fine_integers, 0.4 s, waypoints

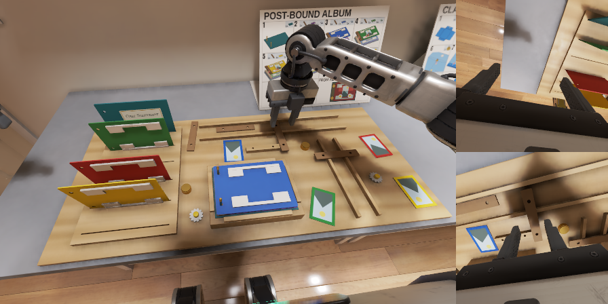R 505 -214 80, 0 0 -100, -1 -100 0, 44. L 434 435 215, 0 0 -100, -1 -100 0, 110. Base. Head -7 52. Camera 115 -9 463, 61 -8 -79, -12 -99 0
50521,-21396,7970,31395,-80,31,4423,43376,43481,21481,31389,-218,-53,11000,0,0,0,-1229,9045

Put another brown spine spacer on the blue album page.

50189,-21584,3685,31384,-29,69,4423,43381,43462,21487,31392,-218,-55,11000,10,1,0,-1229,9043
